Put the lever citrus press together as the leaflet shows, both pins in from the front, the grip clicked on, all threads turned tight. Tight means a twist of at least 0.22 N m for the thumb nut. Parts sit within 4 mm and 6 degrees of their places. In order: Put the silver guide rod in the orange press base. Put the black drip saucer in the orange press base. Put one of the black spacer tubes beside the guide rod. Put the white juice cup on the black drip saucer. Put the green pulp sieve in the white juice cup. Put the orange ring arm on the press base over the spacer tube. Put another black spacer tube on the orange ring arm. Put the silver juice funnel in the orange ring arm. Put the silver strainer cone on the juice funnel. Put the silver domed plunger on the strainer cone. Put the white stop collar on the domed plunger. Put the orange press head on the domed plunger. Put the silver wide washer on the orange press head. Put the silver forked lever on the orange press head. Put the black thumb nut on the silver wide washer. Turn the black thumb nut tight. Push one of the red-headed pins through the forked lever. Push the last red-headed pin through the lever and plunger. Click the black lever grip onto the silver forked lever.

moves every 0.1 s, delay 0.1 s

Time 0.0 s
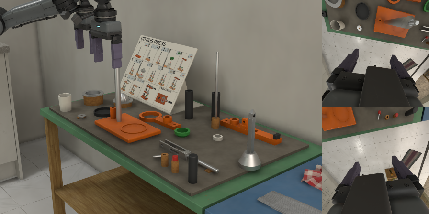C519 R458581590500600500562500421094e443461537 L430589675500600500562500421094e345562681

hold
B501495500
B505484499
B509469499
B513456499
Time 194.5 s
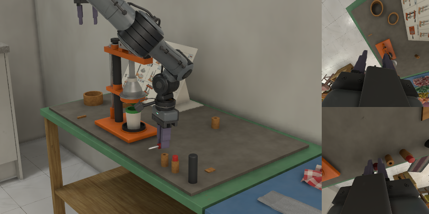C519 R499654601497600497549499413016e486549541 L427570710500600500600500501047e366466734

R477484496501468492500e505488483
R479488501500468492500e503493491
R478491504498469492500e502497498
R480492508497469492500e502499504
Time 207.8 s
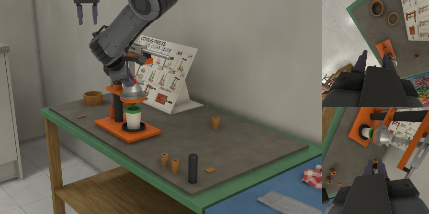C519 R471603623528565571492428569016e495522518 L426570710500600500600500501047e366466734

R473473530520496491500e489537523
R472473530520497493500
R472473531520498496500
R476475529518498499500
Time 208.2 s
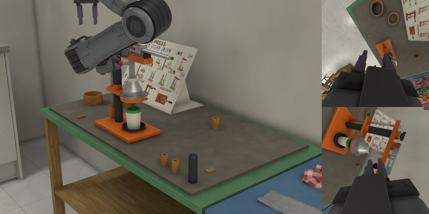C519 R459591636529538588479413545016e491538527 L426570710500600500600500501047e366466734

R483479526514498500500
R493485521510499500500
R501493515505500501500
R505498509502500501500
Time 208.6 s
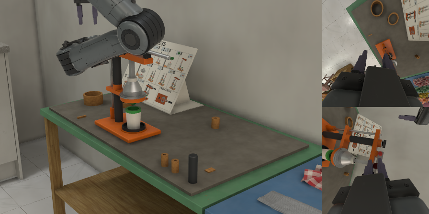C519 R454583647528521594479406528016e487547535 L426570711500600501600500501047e366466734

R505499505e505496505
R503500502
R502500501
hold
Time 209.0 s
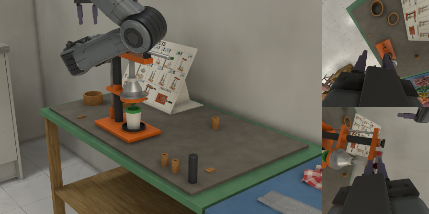C519 R455583649528520594479406527016e488546537 L426570711500600500600500501047e366466734

hold
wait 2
R503500503
R506500505
R508500506
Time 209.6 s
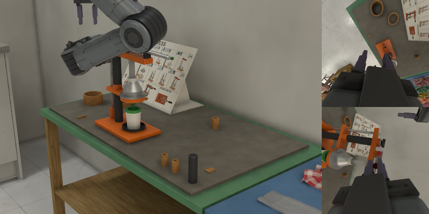C519 R456583649528521594479406527016e489546537 L426570710500600500600500501047e366466734

R508500505
R507500505500500499500
R507500505
R508500506
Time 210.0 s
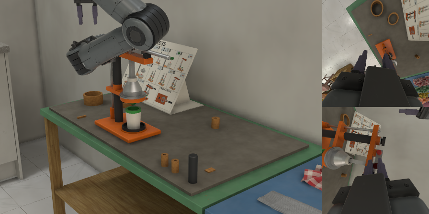C519 R459583652528520594479406527016e490544538 L426570710500600500600500501047e366466734

R510500507
R510500508
R509500507
R507500505
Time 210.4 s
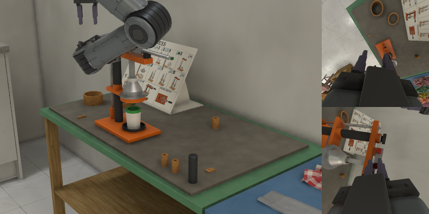C519 R463583655528520594478406527016e491543539 L426570710500600500600500501047e366466734

R505500503
R502500502
hold
hold
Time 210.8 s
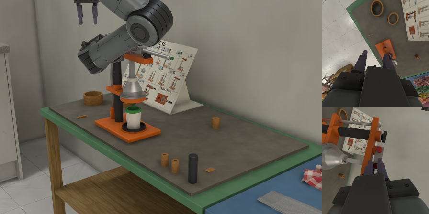C519 R466583657528520594478406527016e492542540 L426570710500600500600500501047e366466734

hold
R500500500500500500513
hold
hold
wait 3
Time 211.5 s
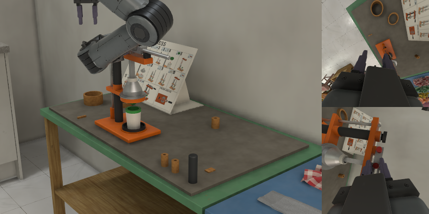C519 R466583657528520594478406527029e492542540 L426570710500600500600500501047e366466734

R499499496
R497497490e501497495
R497498479499501500500e500495487
R500501465496502498500e498493475
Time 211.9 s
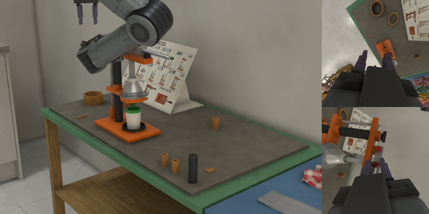C519 R465582655528520594478406527029e492541539 L426570711500600500600500501047e366466734

R508510455491504496500e498489468
R523521453485507495500e498485469
R532529454481509494500e499482472
R535532453479510495500e499482476
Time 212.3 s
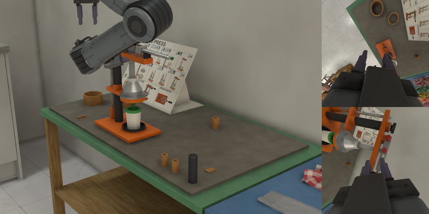C519 R471589634537534586476414545029e492534523 L426570710500600500600500501047e366466734

R535533452478511498500e501481478
R535532452478511500500e501481481
R534531451478512502500e501479482
R533531451477512504500e501476483
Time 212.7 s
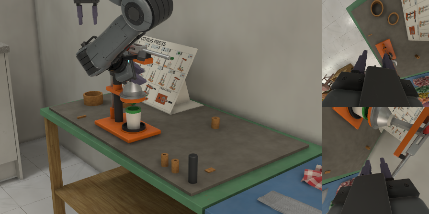C519 R485601615549555567481431570029e492528516 L426570710500600500600500501047e366466734

R531530454479512506500e501476485
R528526459482512507500e501477487
R524523462483511507500
R522521464485510508500
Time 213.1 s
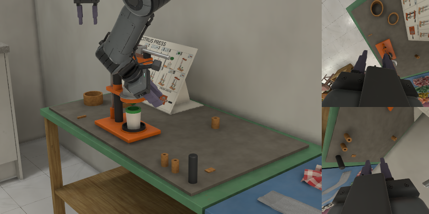C519 R498614595553576537501456590029e492518509 L426570710500600500600500501047e366466734

R520521466487510509500
R519520466487510509500
R521523463486512511500
R524527458484514514500
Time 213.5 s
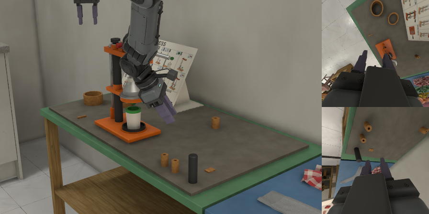C519 R508623579548587512519476595029e493514508 L426570710500600500600500501047e366466734

R521528464487512512500
R515528477492508508500e507511518
R508525488496504505500e505510515
R506516496e502508509
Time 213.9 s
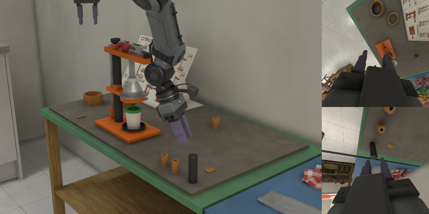C519 R517635564534594489537498593029e496518515 L426570710500600500600500501047e366466734

R503510498e501504504
R501506499
R500503501
R500502501
